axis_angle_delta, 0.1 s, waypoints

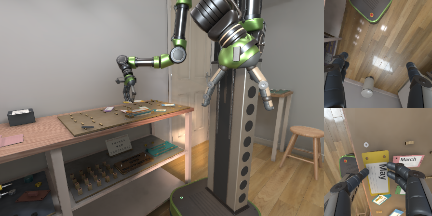R 418 -318 125, 3 -2 -100, 22 -97 2, 39, tips 0 -29 146, 12 27 147, -12 27 147. L 326 394 211, -1 0 -100, -58 82 0, 126, tips 0 75 145, 12 -74 147, -12 -74 147. Base. Camera 674 689 295, -42 -88 -22, -90 43 -3

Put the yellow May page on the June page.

right position: -0.8 -0.3 0.3; rotation: 0.12 0.16 0.98 0.3; gripper: 2.5; thumb: 0.0 1.2 -0.3; index: 0.0 -0.8 -0.2; middle: 0.0 -0.8 -0.2
left position: -1.0 -0.3 0.4; rotation: 0.31 -0.31 0.90 0.9
base: -0.4 -0.1 -0.1
